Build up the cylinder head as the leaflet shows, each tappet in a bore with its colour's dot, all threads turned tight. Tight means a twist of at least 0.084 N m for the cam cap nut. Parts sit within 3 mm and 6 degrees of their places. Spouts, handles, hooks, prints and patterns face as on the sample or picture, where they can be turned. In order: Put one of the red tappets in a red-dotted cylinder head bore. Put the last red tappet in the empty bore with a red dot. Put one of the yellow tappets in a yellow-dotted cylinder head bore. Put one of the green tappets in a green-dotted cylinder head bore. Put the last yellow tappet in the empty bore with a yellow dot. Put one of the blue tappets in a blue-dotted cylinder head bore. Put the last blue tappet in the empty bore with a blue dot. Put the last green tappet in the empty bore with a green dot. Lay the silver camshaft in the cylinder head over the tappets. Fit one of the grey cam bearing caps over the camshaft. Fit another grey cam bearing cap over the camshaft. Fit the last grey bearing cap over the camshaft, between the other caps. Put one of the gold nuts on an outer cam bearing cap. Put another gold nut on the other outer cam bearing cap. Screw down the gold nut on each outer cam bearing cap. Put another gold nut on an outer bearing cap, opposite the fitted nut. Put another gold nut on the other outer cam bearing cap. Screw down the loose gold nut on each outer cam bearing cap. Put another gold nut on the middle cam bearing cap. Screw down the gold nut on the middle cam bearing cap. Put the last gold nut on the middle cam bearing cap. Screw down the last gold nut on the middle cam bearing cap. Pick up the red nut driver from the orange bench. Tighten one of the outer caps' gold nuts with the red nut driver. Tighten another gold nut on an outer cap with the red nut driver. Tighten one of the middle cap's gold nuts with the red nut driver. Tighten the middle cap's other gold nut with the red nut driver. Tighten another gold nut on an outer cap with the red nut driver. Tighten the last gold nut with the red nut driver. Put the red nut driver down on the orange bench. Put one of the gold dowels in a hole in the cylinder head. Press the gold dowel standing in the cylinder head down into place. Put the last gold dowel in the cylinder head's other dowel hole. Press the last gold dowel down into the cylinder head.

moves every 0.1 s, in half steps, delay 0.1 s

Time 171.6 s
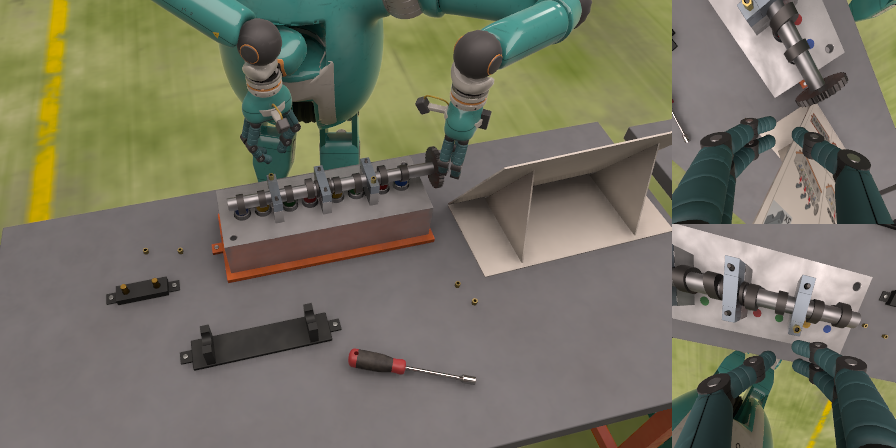C551 R466696453500600500413500450017t500482645i512516647m488517647e402611484 L550693441500600500538500592017t500517645i512483646m488483647e598647494

B521472500
B523469500
B525467500
B526465500
B527464500
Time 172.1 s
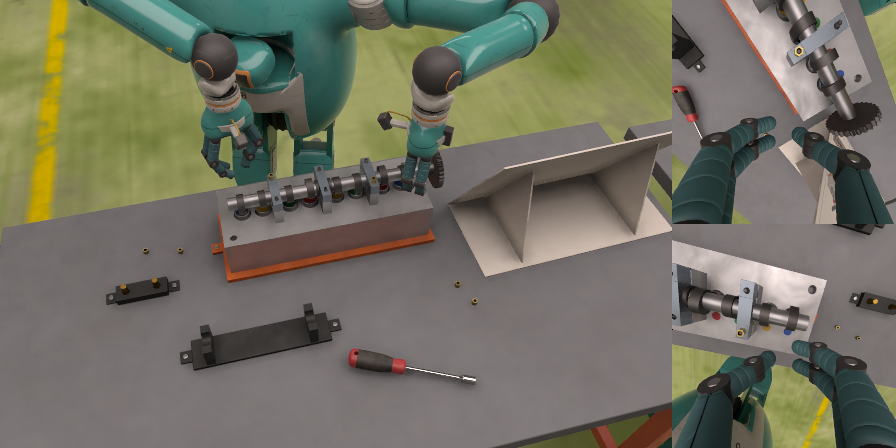C551 R448696443500600500413500450017t500482645i512516647m488517647e384611473 L532693430500600500538500592017t500517645i512483646m488483647e579647484

B528463499
B528462499
B528461500
B529461500
B529461500
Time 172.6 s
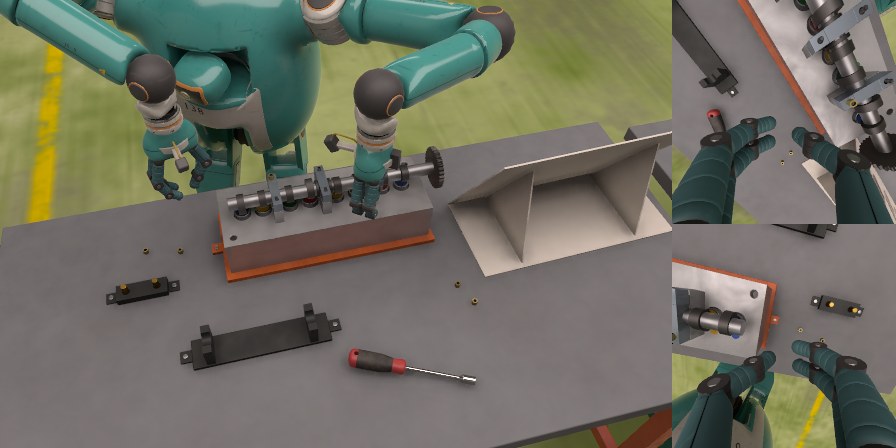C551 R426696430500600500413500450017t500482645i512516647m488517647e361611460 L510693417500600500538500592017t500517645i512483646m488483647e557647470

B528462500
B527464500
B526466499
L501500502500498500500 B524467499
B523468500
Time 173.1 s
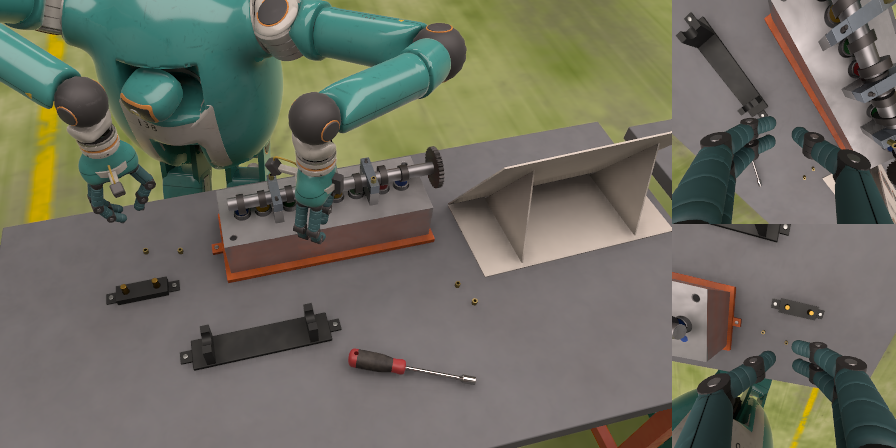C551 R404696417500600500413500450017t500482645i512516647m488517647e340611448 L488693405500600500538500592017t500517645i512483646m488483647e536647458

L500500500 B521471500
B519474500
R503500501 B517477500
B515480500
B512483500
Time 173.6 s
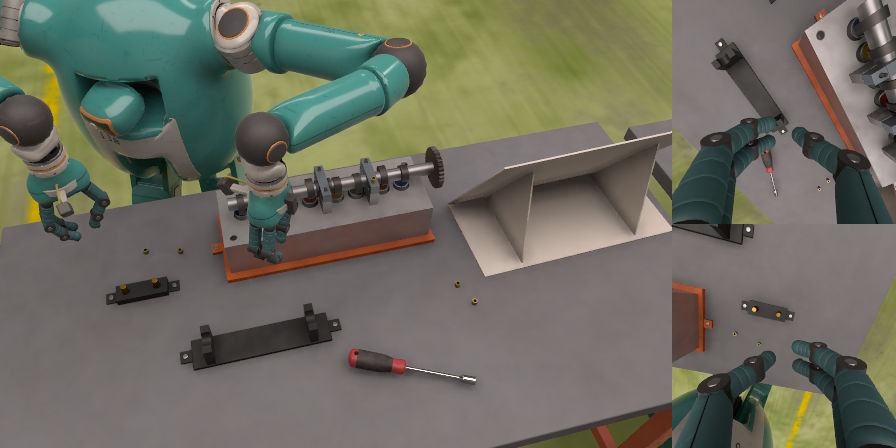C551 R389696408500600500413500450017t500482645i512516647m488517647e325611440 L473693396500600500538500593017t500517645i512483646m488483647e521647449

B510487500
B507491500
B504495499
hold
L501500502
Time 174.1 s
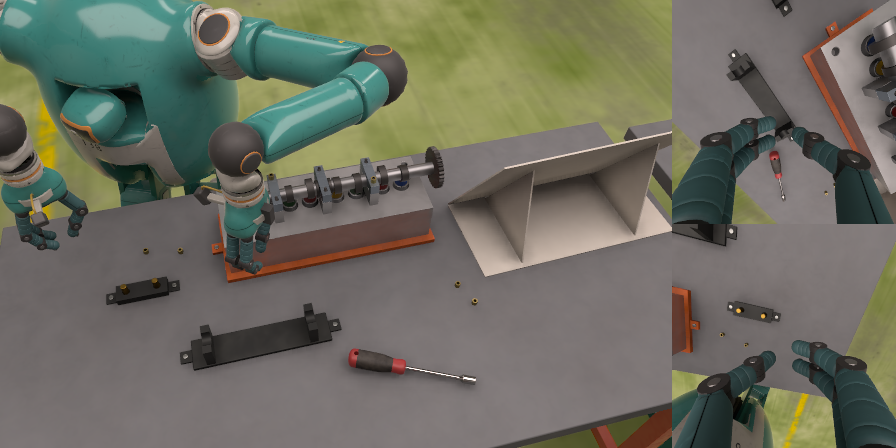C551 R383696405500600500413500451017t500482645i512516647m488517647e320611437 L466693392500600500538500593017t500517645i512483646m488483647e516648446

hold
hold
hold
R501502502500492500500 L510504500500496500500
R503506505500482500500 L524508503500488500500
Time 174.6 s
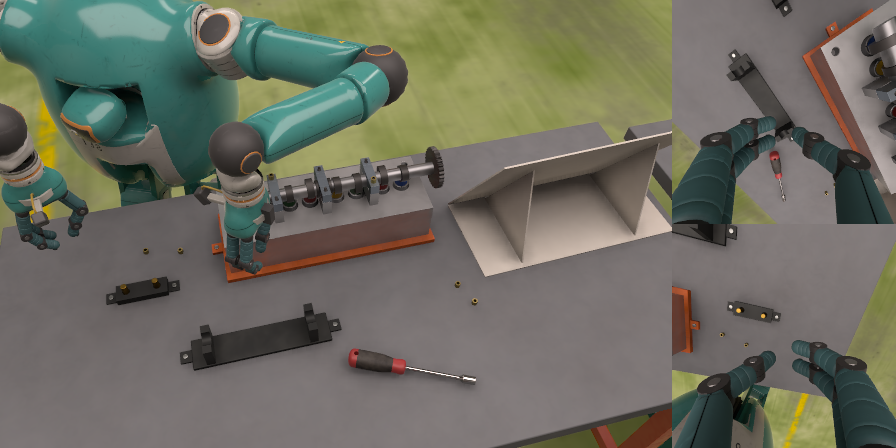C551 R383696405500600500413500450017t500482645i512516647m488517647e321611437 L467693392500600500538500593017t500517645i512483646m488483647e517647447

R507514510500466500500 L548518506500478500500
R510518515500450500500 L568526507500468500500
R512522518500436500500 L586532509500460500500
R512526518500428500500e503522486 L597536511500454500500
R514528520500426500500e507518488 L602538511500452500500
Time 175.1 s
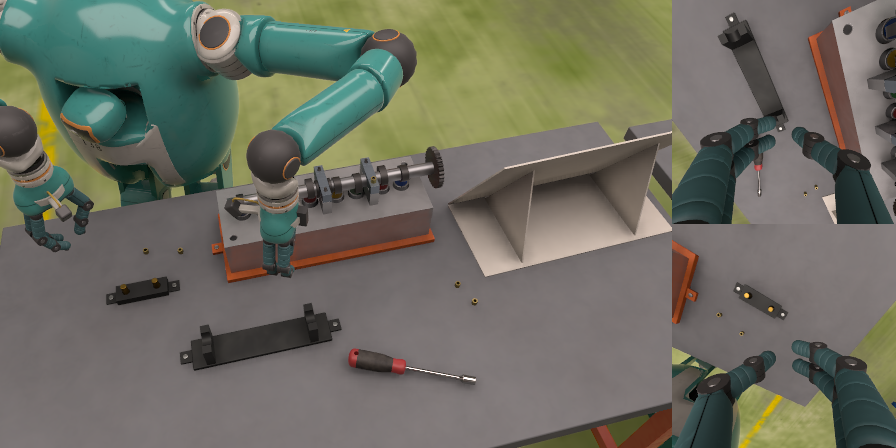C551 R385701408500600500443500418017t500482645i512516647m488517647e320616434 L484699394500600500511500599017t500517645i512483646m488483647e522644460

R515528521500426500500 L602538511499452498500
R514528520500424500500 L602538511501454497500
R512528518500424500500 L602538511500454500500
R515528519500424500500 L602538511500452500500
R515528521500424500500e508524487 L603538512499452498500
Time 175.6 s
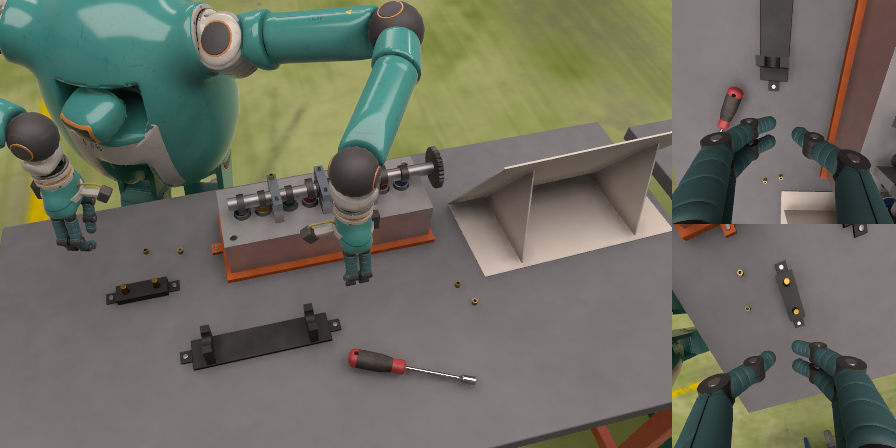C551 R389708414500600500510500400017t500482645i512516647m488517647e321623430 L511710397500600500467500594017t500517645i512483646m488483647e524640470

R514528520500426500500e509522489 L600538512499452498500
R514526520500426500500e509524489 L600538512500452500500
R514526520500424500500e509526489 L602538511500454500500
R514528520500424500500e509526489 L602540511502454499500
R514528520500424500500e512526489 L602540511501452497500
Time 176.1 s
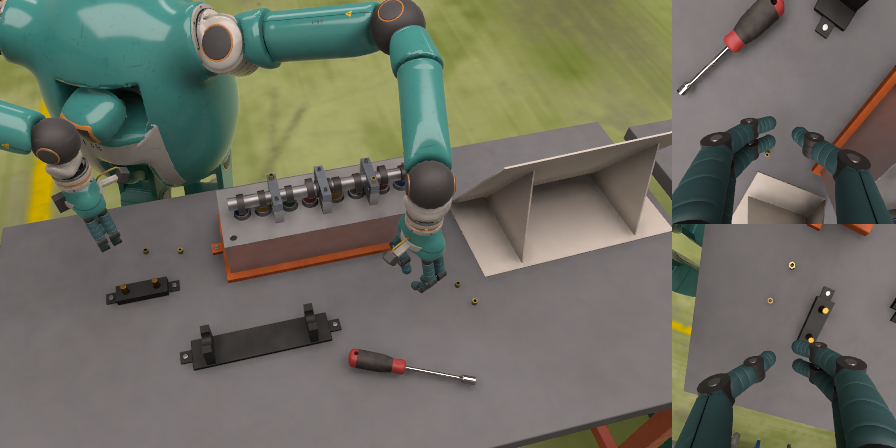C551 R393716419500600500572500431017t500482645i512516647m488517647e324630427 L539720400500600500429500570017t500517645i512483646m488483647e525643469

R514528520500424500500e512526489 L599538510499454498500
R514528520500424500500e513526491 L589538510499458498500
R514528520500426500500e513526491 L574540510501464497500
R514526520500426500500e517524493 L552534506501476497500
R514528520501424502500e516526492 L531530503500486500500
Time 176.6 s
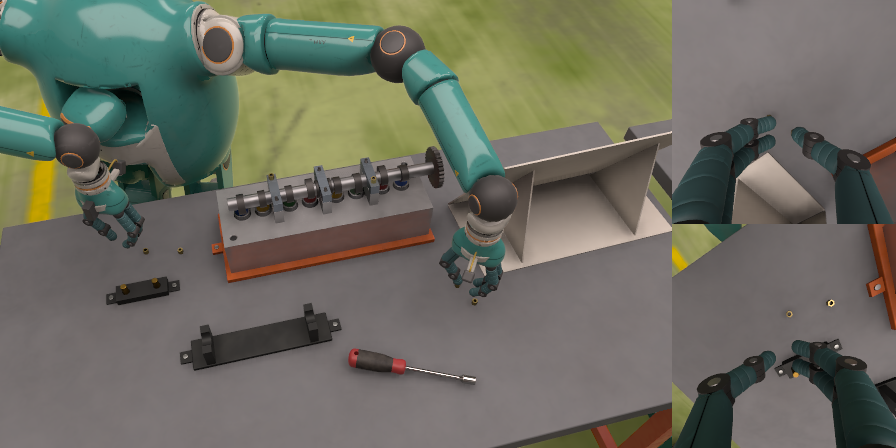C551 R397723425501600500600499495017t500482645i512516647m488517647e327637424 L563731402500600500408500538017t500517645i512483646m488483647e525654463

R514526520500424500500e517524493 L514516503
R514528520500426500500e515526494 L503508501
R512530518500434500500e517524496
R510532515500444500500e515522497 L500500500
R507530510500460500500
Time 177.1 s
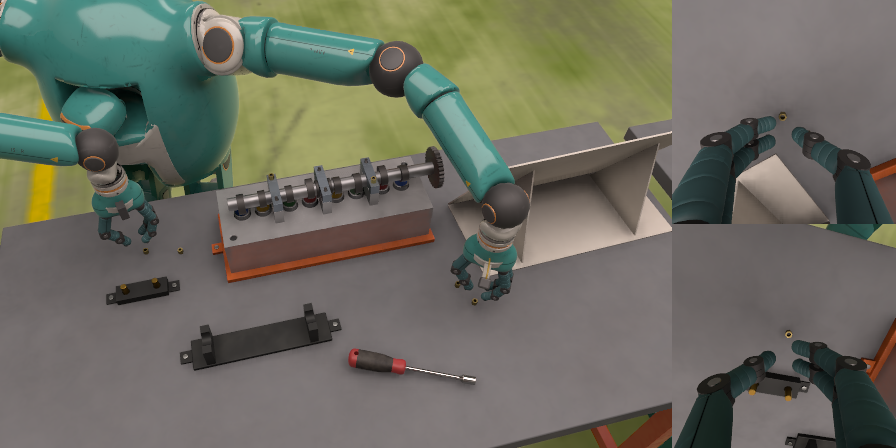C551 R400731430500600501582499558017t500482645i512516647m488517647e332644423 L565734402500600500406500535017t500517645i512483646m488483647e525656462

R503522505500478500500
R501516502500490500500
R500508500
hold
hold
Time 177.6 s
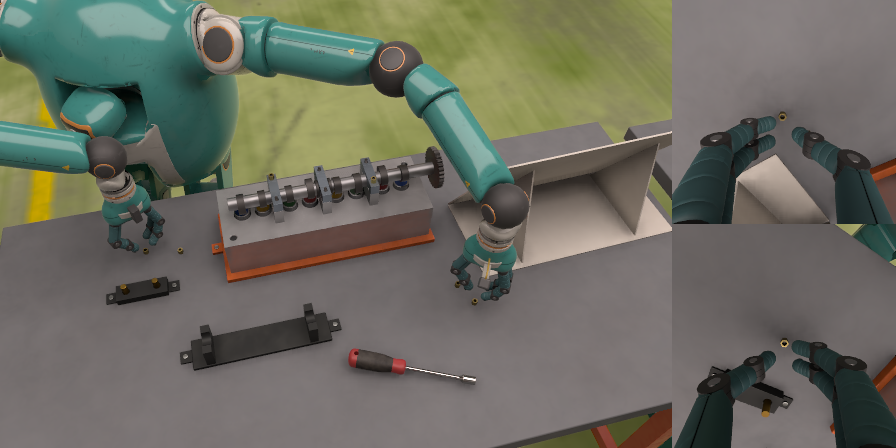C551 R401735431500600501572499570017t500482645i512516647m488517647e333646422 L565734402500600500406500535017t500517645i512483646m488483647e525656462

hold
R500504500500504500500 L500504500500498500500
R500510500500508500500 L501510497
R502518499500512500500 L501520497499496498500
R501522497500514500500 L501526497
R502524499500510500500 L500528500
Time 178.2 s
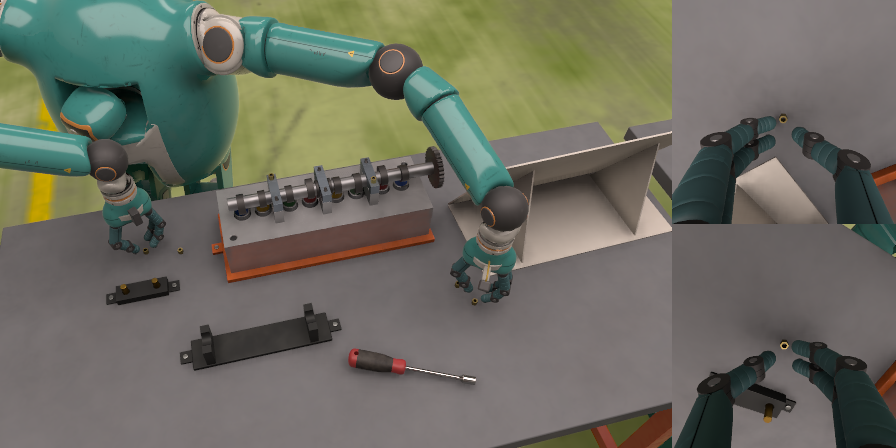C551 R401738431500600501576499565017t500482645i512516647m488517647e333648422 L566737402501600500405501532017t500517645i512483646m488483647e525657461

R500524500 L500524500
R500518500500502500500 L502516499
R500510500 L500508500
R500504500
L500500500
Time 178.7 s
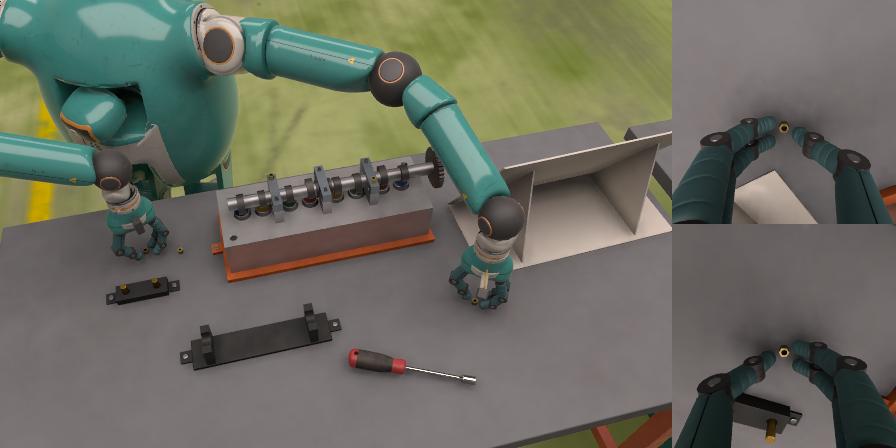C551 R401742431500600501579499562017t500482645i512516647m488516646e334651422 L565741402501600500405501533017t500517645i512483646m488483646e525660460

hold
hold
Ri500501500 L500502500500498500500
hold
L500502500501498502500
Rt500500501 Lt500501501
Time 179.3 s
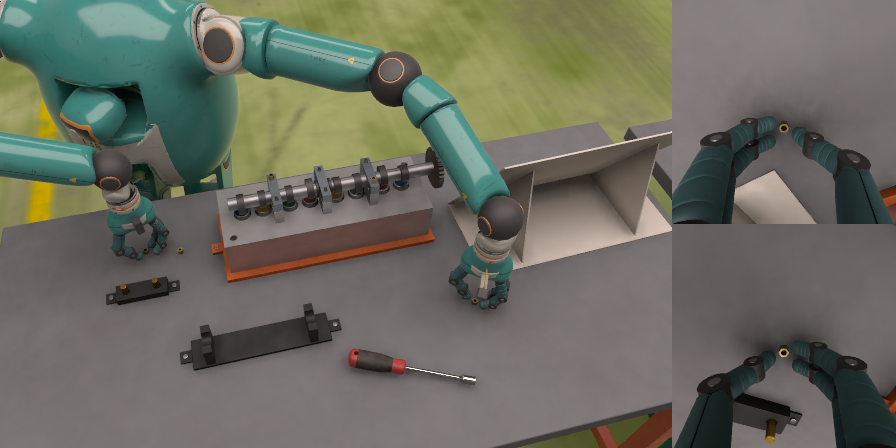C551 R401742431500600501579499562017t500482645i512516646m488516646e334651422 L566741402501600500405501532017t500517645i512483646m488483646e524660460

hold
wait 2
Rt500504500i500496500m500496500 Lt500496500i500504500m500504500
Rt500505500m500495500 Lt500495500
Rt500506500i500495500m500495500 Li500505500m500505500
Rt500505500i500495500m500495500 L502504499t500495500i500505500m500505500
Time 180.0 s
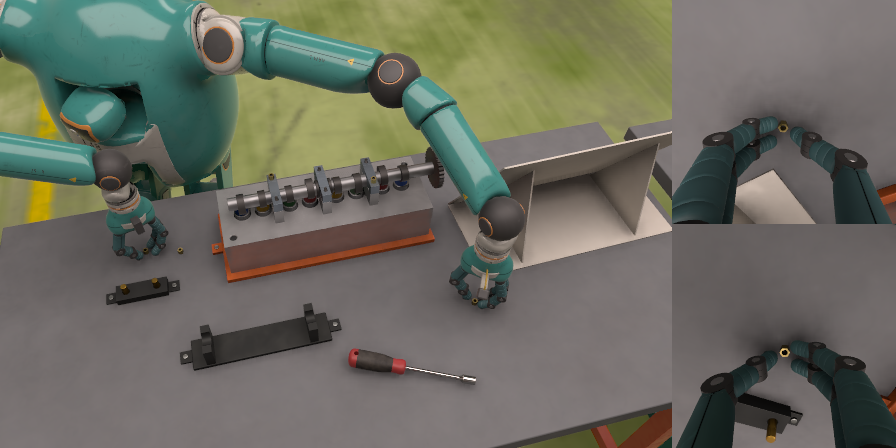C551 R401742431500600500579500562010t500486646i512514646m488513647e334651422 L565741402500600500405500531010t500514645i512487646m488487646e524660460

Rt500505500i500495500m500495500 Lt500495500i500505500m500505500
Rt500506500i500495500m500495500 Lt500495500i500505500m500505500
Rt500501500i500501500m500495500 Lt500501500i500499500m500505500
Rt500503499i500498499m500499500 Lt500499499i500502499m500501500
Rt500503498i500497498m500500499 L502504499t500497499i500503499
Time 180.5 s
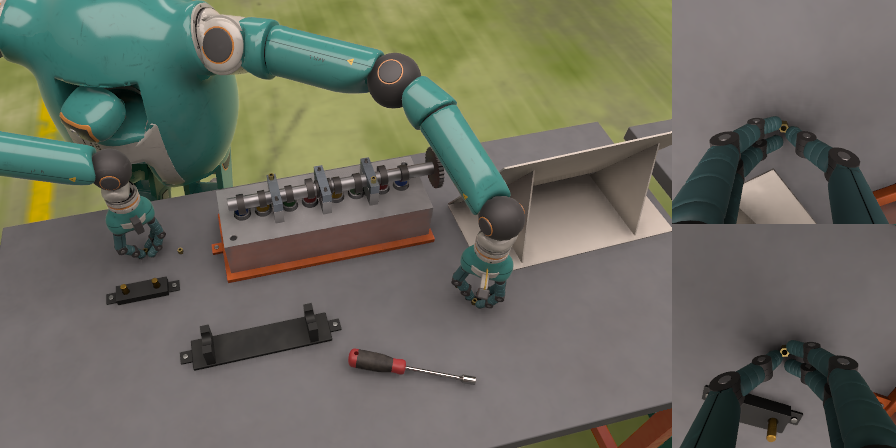C551 R401742431500600500579500562002t500490646i512511647m488506647e334651422 L565741402500600500405500531002t500511646i512489647m488493647e524660460

R501500502t500504498i500495498m500500499 L500498500
R500492500502498499500t500503499i500496499 L500492500500498500500
R499480496502492499500 L493482500500492500500
R500470493500484500500 L478474500500482500500
R499462488500468500500 L457472500500466500500
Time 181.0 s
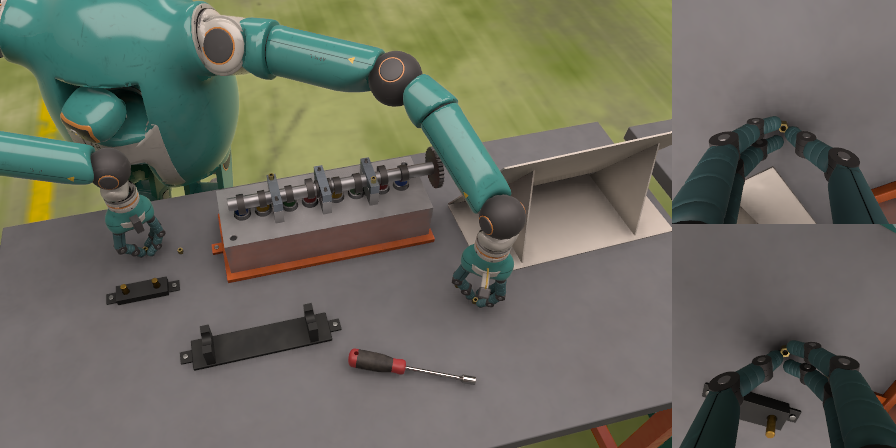C551 R401739430500600501576499565001t500490646i512511647m488506646e333649422 L564739402500600500404500527002t500510646i512489647m488493647e525657462

R498454482500452500500e488470503 L438470501500448500500
R496450476500438500500e485470503 L422468502500436500500
R496446473500430500500e483474504 L413468504500428500500
R495446472500426500500e483480504 L407470503501424502500
R496444473500426500500e485480506 L409470501501422502500
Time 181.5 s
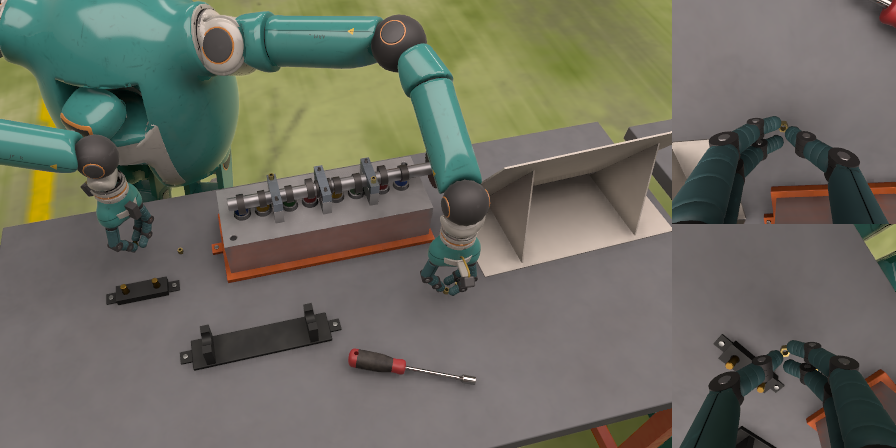C551 R400726424500600501534499594001t500490646i512511647m488506646e329642423 L545730403501600500404501474002t500510646i512489647m488493647e525644470

R495448472500426500500e486484505 L407470503501422502500
R497446471500426500500e488484503 L409468501500422500500
R496446473500426500500e489488502 L407470503501422502500
R495446472500426500500e491488504 L409470501501422502500
R497446471500424500500e493486505 L409468501501422502500
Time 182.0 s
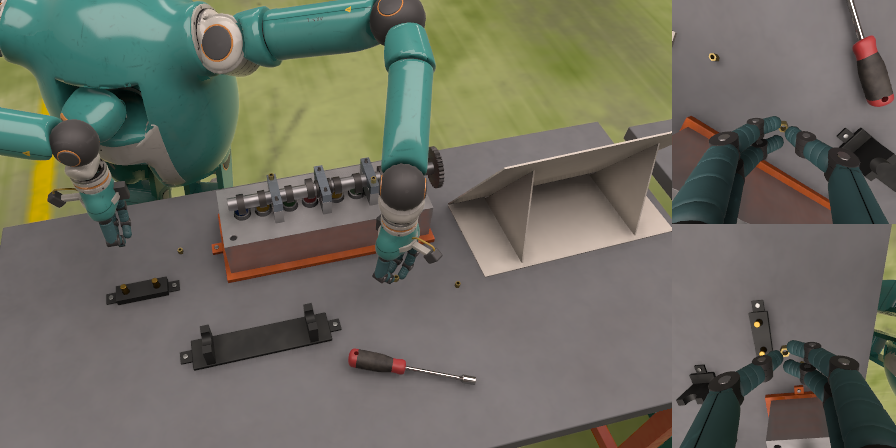C551 R399712417501600501466500594001t500491646i512511647m488506646e325638424 L520722403501600500445500417002t500510646i512489647m488493647e525638473

R496448473500426500500 L410470503501422502500
R496452476500434500500 L409472504501422502500
R497458478498442501500 L409470501500422500500
R499472484500458500500 L409470501500422500500
R499484491500476500500 L407470503501422502500
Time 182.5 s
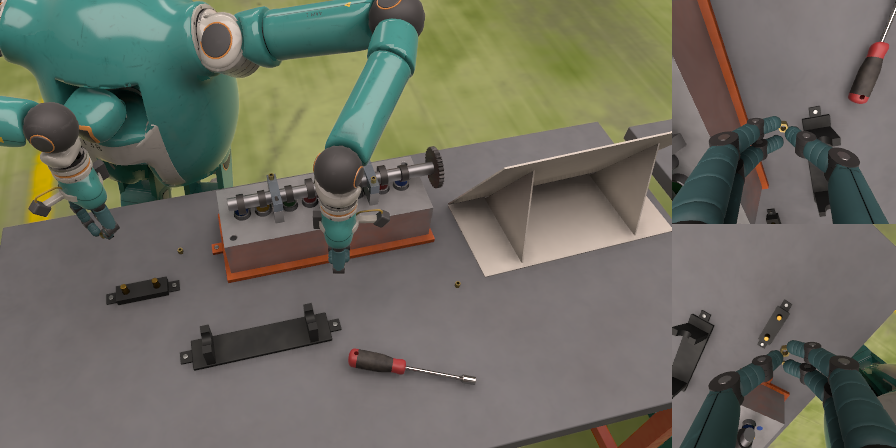C551 R398699410500600500418500558001t500491646i512511647m488506646e325636425 L495714404501600500514500401002t500510646i512489647m488493647e524639470

R499492496500490500500 L409470501501424502500
L409470501501424502500
L409470501503422501500e486516447
L409470504503422501500e481516440
L407468503500422500500
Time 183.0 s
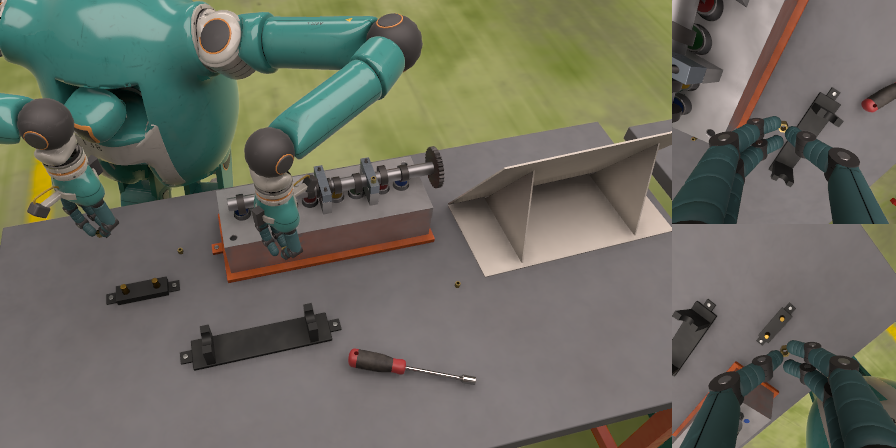C551 R398697409500600500414500552001t500491646i512511647m488506646e325636425 L471705405500600500575500434002t500510646i512489647m488493647e521644457

L410470503500424500500
L419474502501430502500
L431478501501440502500
L452484501500456500500
L471490500500474500500
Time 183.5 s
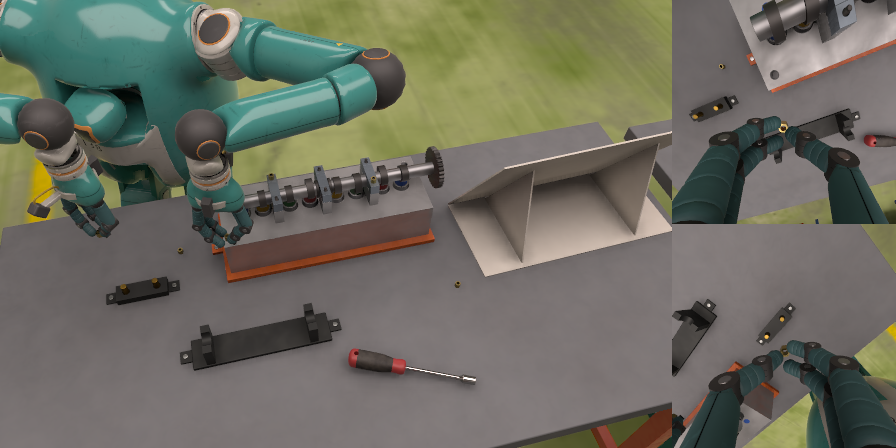C551 R398697409500600500414500552001t500491646i512511647m488506646e325636425 L449698406500600500599500490002t500510646i512489647m488493647e513648442

L487496502501488502500
hold
hold
hold
B500501501
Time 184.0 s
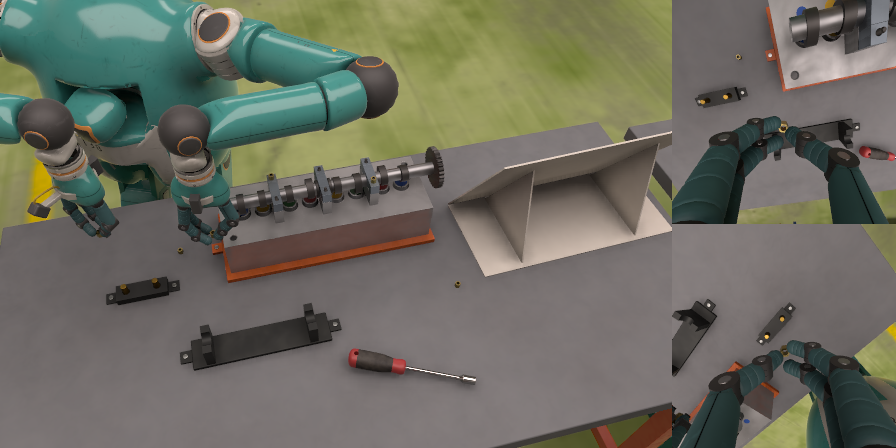C551 R398697409500600500414500552001t500491646i512511647m488506646e325636425 L446697406500600500600500498002t500510646i512489647m488493647e512648440

B499503508
B498508521
B497514536
B496519549
B494523560
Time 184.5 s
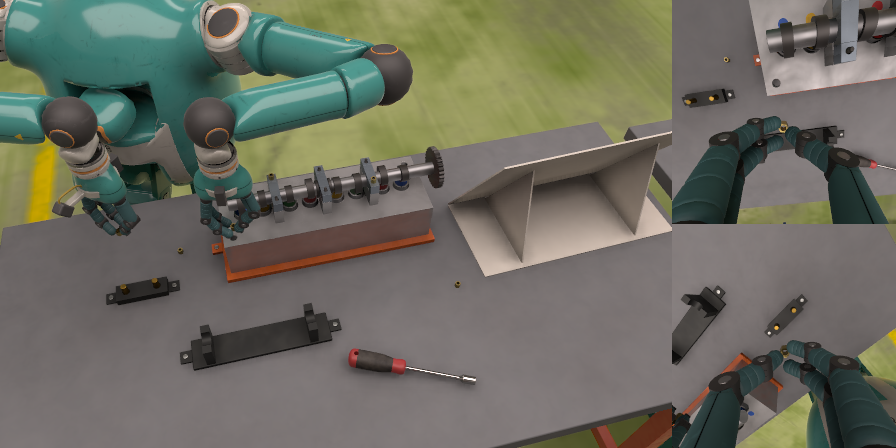C551 R413697411500600500410500543001t500491646i512511647m488506646e339636419 L461697413500600500600500508002t500510646i512489647m488493647e524648453

B493525567
B493527571
B493527573
B493526570
B494524565
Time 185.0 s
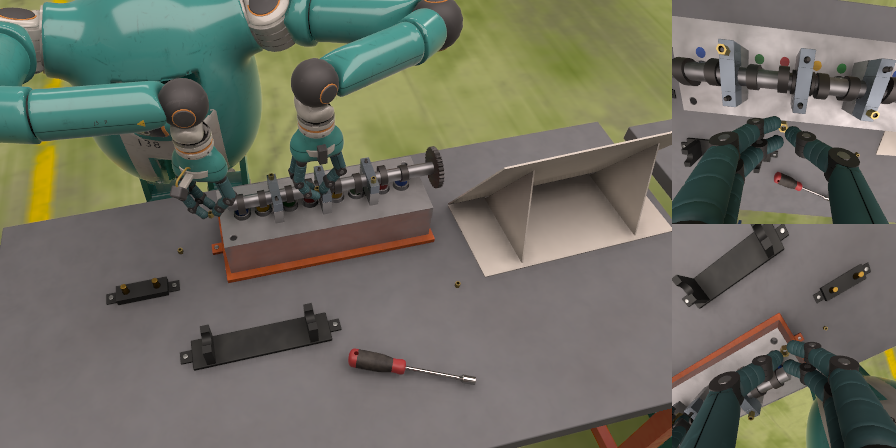C551 R452697423500600501402500518001t500491646i512511647m488506646e378636412 L498697438499600500594501534002t500510646i512489647m488493647e547648493

B495521555
L497500499502500499500 B496516544
B497511531
B499506516
L498498497
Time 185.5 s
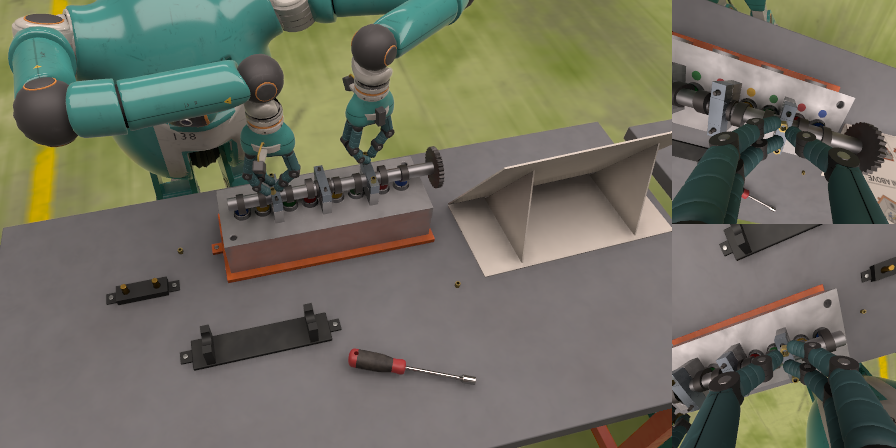C551 R471697435500600500400500503001t500491646i512511647m488506646e400636412 L515698456500600500588500547002t500510646i512489647m488493647e555648517

hold
hold
hold
hold
hold
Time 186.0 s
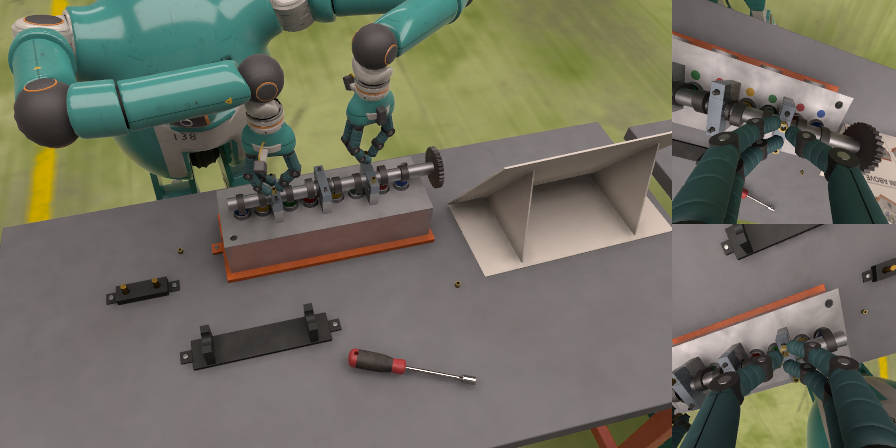C551 R471697434500600500400500504001t500491646i512511647m488506646e399636412 L515697455500600501588500547002t500510646i512489647m488493647e555648517

hold
hold
R499500503500496500500 L499498503500498500500
R499500506500492500500 L499498506
R498504508500488500500 L500500507499496498500
R498508508500486500500 L501504509499494498500
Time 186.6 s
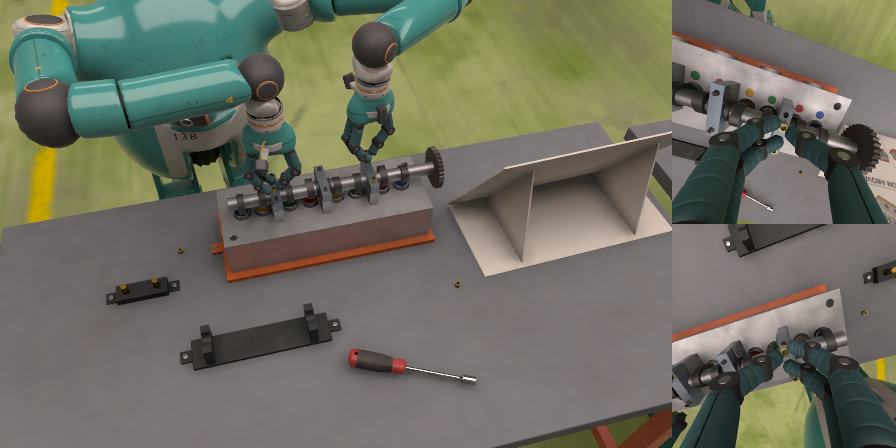C551 R471698435500600500400500498001t500491646i512511647m488506646e399636412 L515697456500600500587500549002t500510646i512489647m488493647e555648518

R500512507500490500500 L500510507
R501514504500492500500 L499512503
R499512503 L500508500
L500504500
R500502500
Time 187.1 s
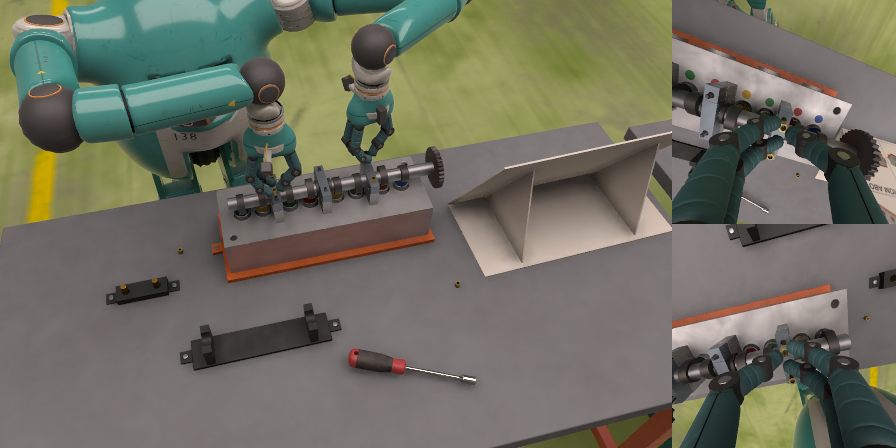C551 R471700436500600500400500492001t500491646i512511647m488506646e400638411 L515699457501600500586500550002t500510646i512489647m488493647e555648519

hold
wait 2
L500504500
R501502497 L501508502
R502508496 L501512502
R501510497 L500514500
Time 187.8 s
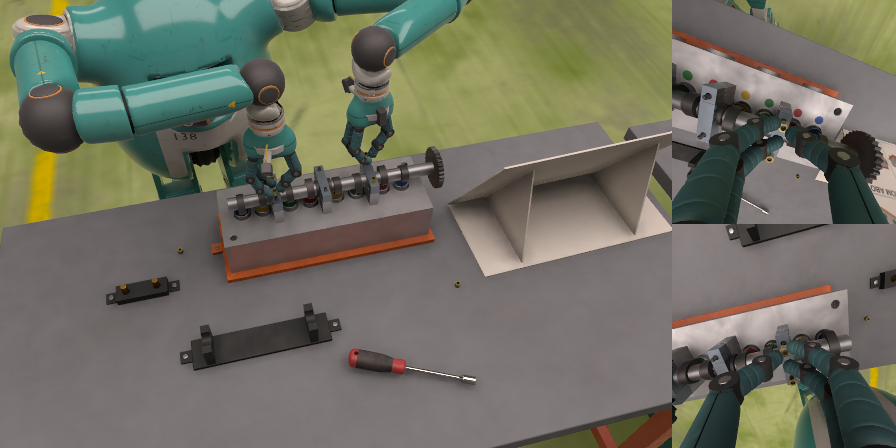C551 R471701436500600500400500492001t500491646i512511647m488506646e400639411 L515701457501600500586500550002t500510646i512489647m488493647e555649519

R501510497 L500510500
R499510498 L500506500
R500508500
R500504500i500494498
R500502500
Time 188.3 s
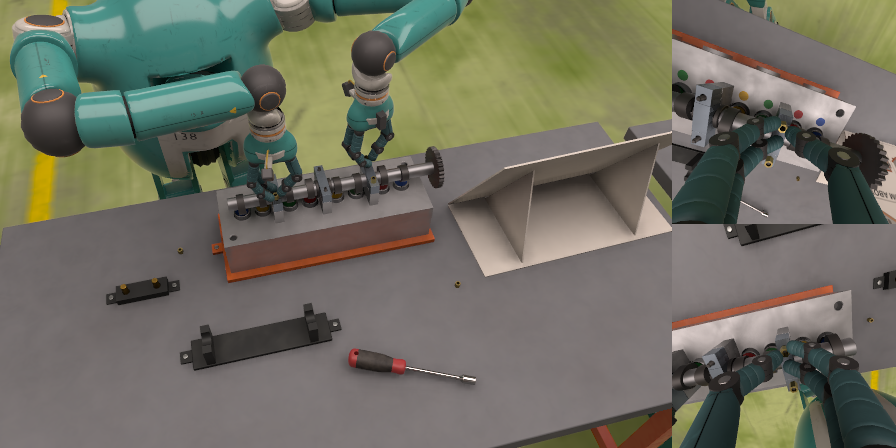C551 R471703436500600501400500492001t500490646i512511647m488506646e400640411 L515702457501600500586500550002t500510646i512489647m488493647e556649519

hold
hold
R502500499500548500500t500506498i500494498m500498500e502488503 L497502499500544500500t500496498i500507497m500503498
R504500499499596498500t500507497i500493497m500497499 L496502498500590500500t500495498i500508497
R503500498499614498500 L496500498499610498500t500494498i500508497m500503499
R503500498500614500500i500492497m500498499e501480509 L494500499497610499500
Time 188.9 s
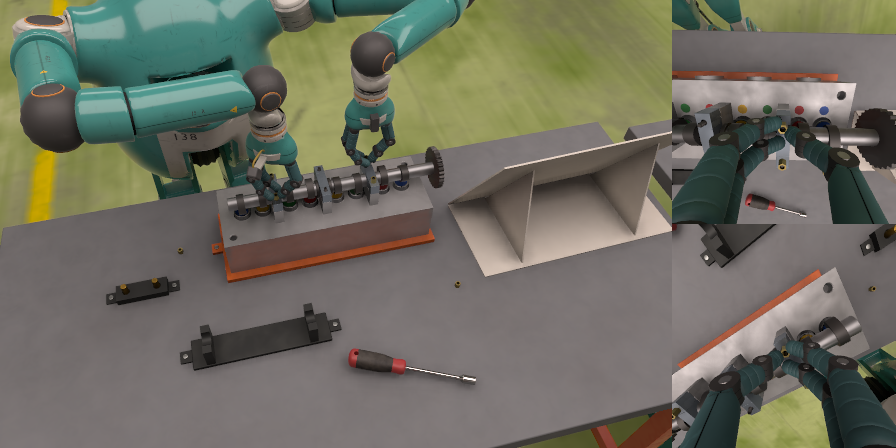C551 R471703435501600500411501546000t500491646i512510647m488504645e400638412 L514702457501600500600499500000t500509645i512489647m488495645e556651518

R503500498500614500500 L494500502498610501500i500508497
R502500496499616498500e500478507 L494500502500610500500
R501500497501616497500 L494502502500610500500
R501500497502614499500e500478507 L495500503500612500500
R501500497502614499500 L496500505500612500500e501496504
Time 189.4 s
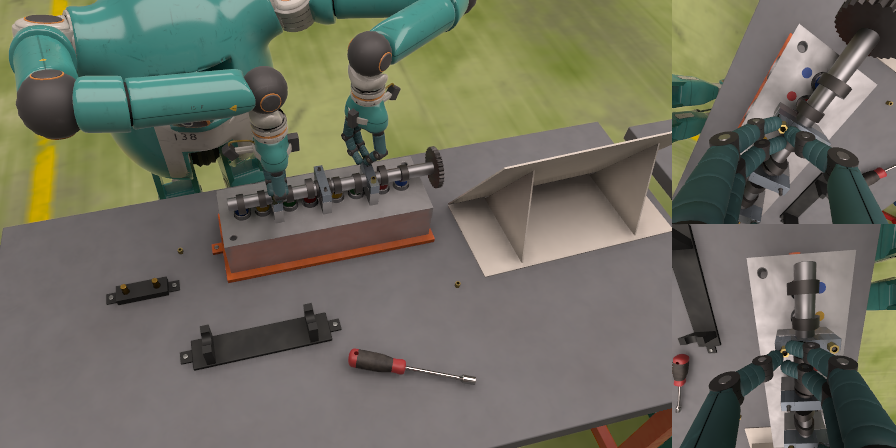C551 R472704434501600500497500600000t500491646i512510647m488503645e401632414 L513702457500600500551500414000t500509646i512489647m488496645e556653518

R499498496499616498500 L499500506499610498500
R498498497499616498500 L499500506497610499500
R499500498502616499500e500476510 L499500506498610501500
R497500499502614499500 L502500506500610500500
R497500499500614500500e501470516 L502500506500610500500
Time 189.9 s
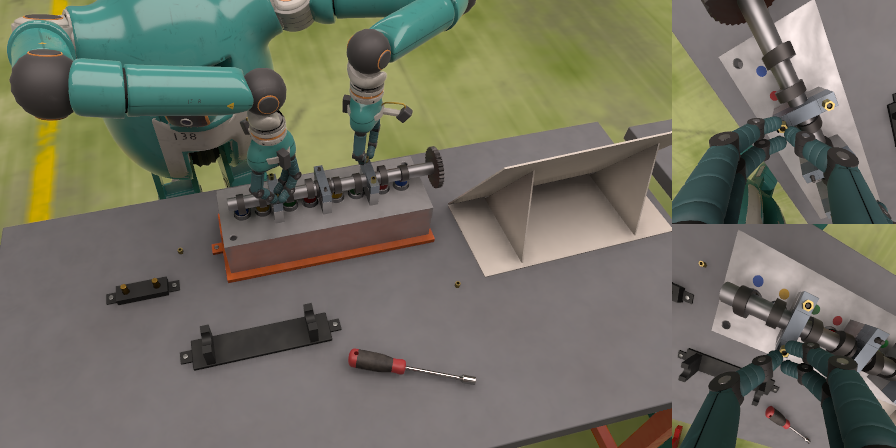C551 R471704433500600499587500550000t500490646i512509647m488503645e400625417 L512702458500600499453499412000t500509646i512490647m488496645e556653519

R498498501499614498500 L503500505500610500500
R499498503499616498500 L503500505500610500500
R498500504501616497500e504470519 L505500504500612500500
R498500504502614499500 L504500502498612501500
R499498506502614499500e507468524 L506500501498610501500
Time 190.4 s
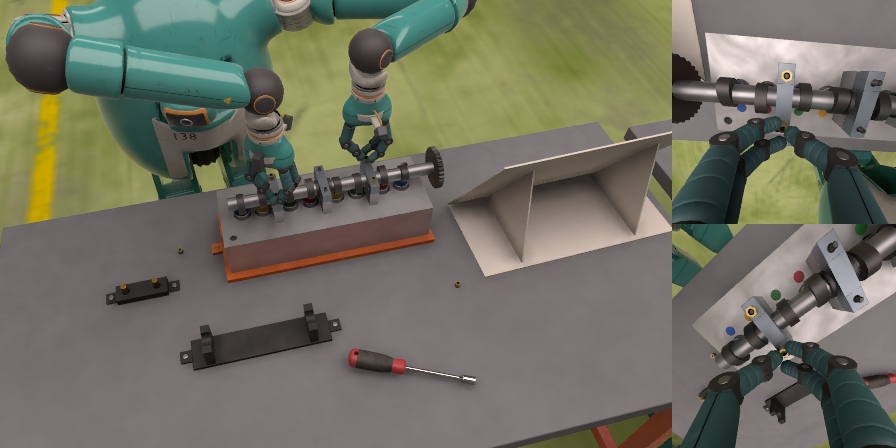C551 R470704433500600499585500448000t500490646i512509647m488503645e401618421 L513702459499600500400499495000t500509646i512489647m488496645e556655519

R501498504501616497500 L506500501499610498500
R502498506499614498500e511466531 L504500499499610498500e500502500
R503498505500614500500 L506500498500610500500
R505498507501614497500e516468538 L506500498498610501500
R503500505501614497500e514468539 L505502497498610501500
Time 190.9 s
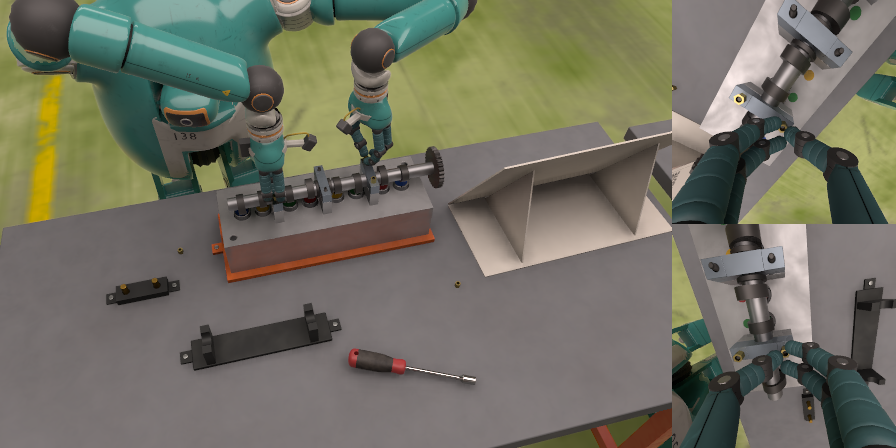C551 R470703435500600500495500400000t500491645i512509647m488503645e404609430 L515703459500600500444500583000t500509646i512489647m488496645e556657519

R502500503500614500500 L504500495500610500500
R502502503500614500500i500497499e520476540 L501500494500610500500
R502502503502612499500 L501500494500608500500
R501502504502606499500 L499500496499602498500
R499504503500570500500 L499500496499566498500
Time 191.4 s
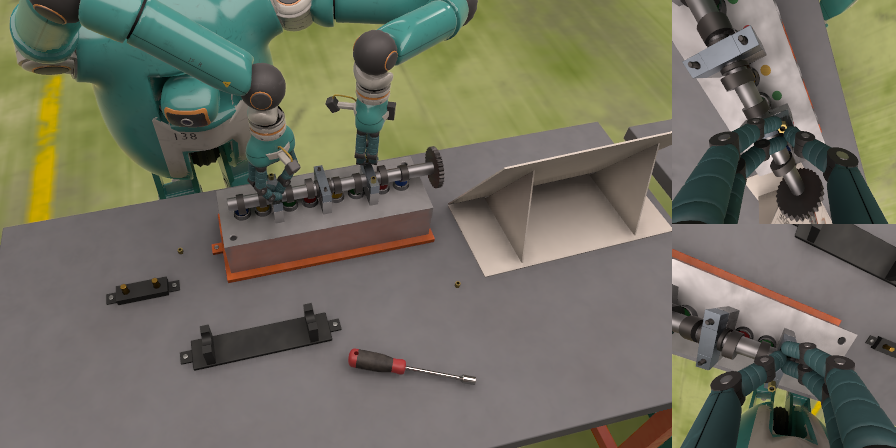C551 R471703435501600500411500454000t500494644i512505645m488504645e408602440 L515703458501600500539499592000t500509646i512489647m488496645e556660518

L499500498500526500500
R496504505501504502500
hold
hold
hold
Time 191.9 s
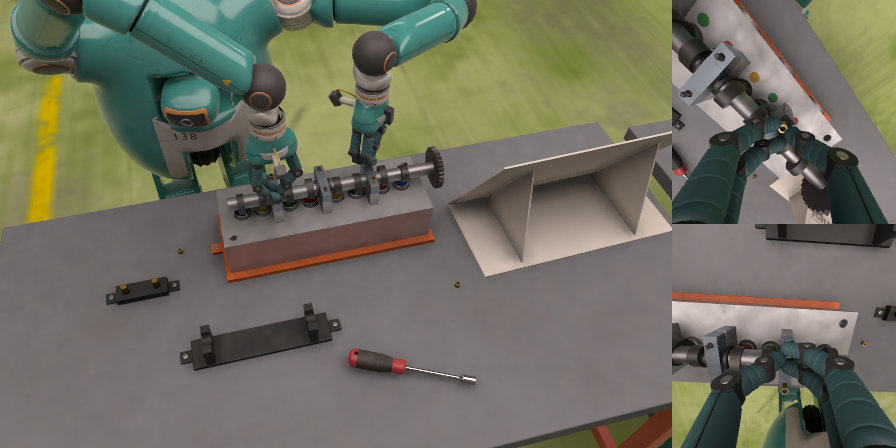C551 R471703435500600499406500465000t500494644i512505645m488504645e409602441 L515703458501600500549499587000t500509646i512489647m488496645e556660517

Rt500502499m500501500 L500498500t500497499i500505499
R496502505501488502500t500498500i500503501m500504501e495510482 L500498500500490500500t500499500i500501500
R493502505501450502500t500493501i500508501m500508501 L499498503500452500500t500501500i500499500m500498500
R492502503501408502500t500491501i500509501m500509501 L501498504500410500500t500503499i500497499m500497500
R493502500501388502500i500510502m500507501 L500498507500390500500t500504499i500496499m500495500
R492502496500384500500i500508502 L500498507502386499500t500505500i500495500m500493501e501484509
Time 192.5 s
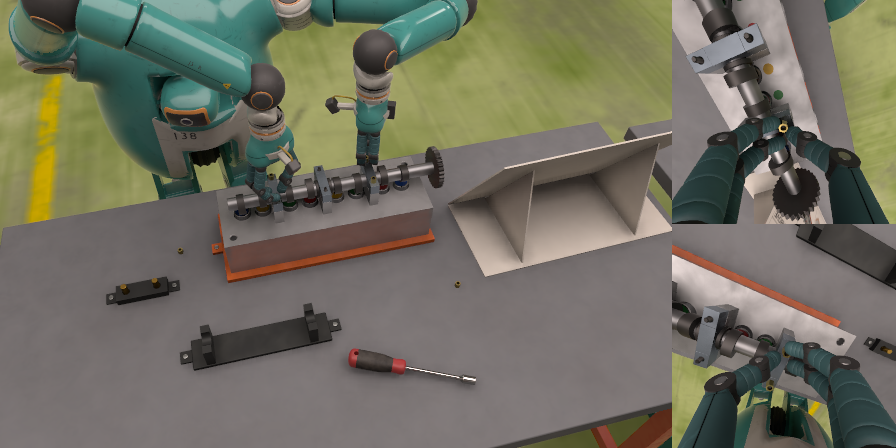C551 R470703435500600500439500421010t500486645i512512646m488513646e405607433 L515702459500600500496500600005t500512645i512486647m488493645e556659519

R495500493502384499500 L499500506503386501500t500504500i500497500m500494501
R498500494500386500500i500501500e484532462 L495500503500386500500t500502500i500501500m500495501
R500500493500386500500i500499500 L495500503500384500500
R501500494500384500500i500498500e490532471 L496500505500384500500
R503498493500384500500 L497498502500384500500
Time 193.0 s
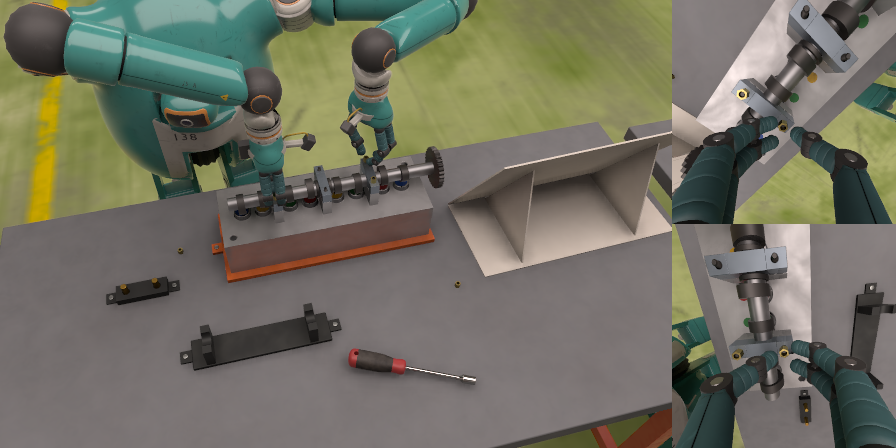C551 R469703434500600501541500409013t500485645i512515647m488514647e401616422 L514702460500600500410500544012t500516646i512485647m488487646e556656520

R504500495500386500500e497532478 L496500501501384502500m500499500
R504504495501386502500 L494502499501386502500
R505500497500384500500e500530483 L494500499500386500500
R505500497500384500500 L495500496500384500500
R504500499500386500500e501526487 L495500496501384502500e498488497
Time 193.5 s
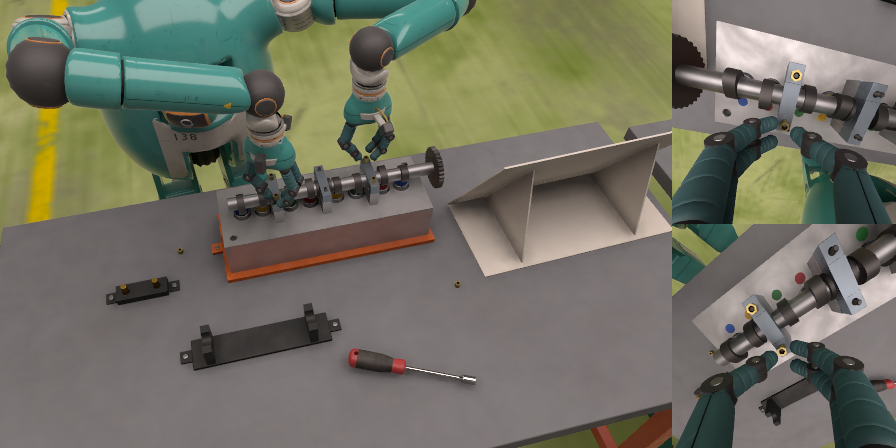C551 R471703432500600501600500493012t500485645i512514647m488514647e400624417 L513702459499600499418499442013t500516646i512486647m488486646e556654520

R506502501500386500500 L497500495503384501500
R507500503500384500500e504524492 L499500496502384499500
R505502504500384500500 L498500494500386500500
R503500505500384500500 L499500496500386500500
R503502505500386500500e504522492 L501502494501384502500
